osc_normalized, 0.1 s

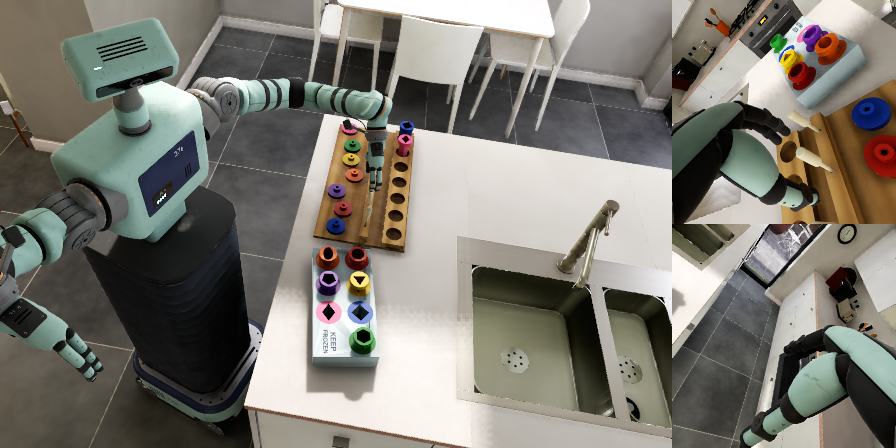R 313 -465 503, 0 0 -100, 100 0 0, 81, tips 13 -10 103, 18 89 104, 3 90 105. L 429 390 151, 0 0 -100, -61 80 0, 60, tips 13 -3 104, 20 -76 105, 5 -75 105. Base. Camera 728 -578 1160, -24 59 -77, 89 46 8

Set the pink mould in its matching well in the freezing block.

[0.000, 0.000, 0.000, 0.000, 0.000, 0.000, -1.00, 0.000, 0.000, 0.000, 0.000, 0.000, 0.000, 0.000, 0.000, 0.000, 0.009, 0.130, 0.001, -0.002, -0.004, 0.105, -0.50, 0.000, 0.000, 0.000, 0.000, 0.000, 0.000, 0.000, 0.000, 0.000, 0.000, 0.000, 0.000]
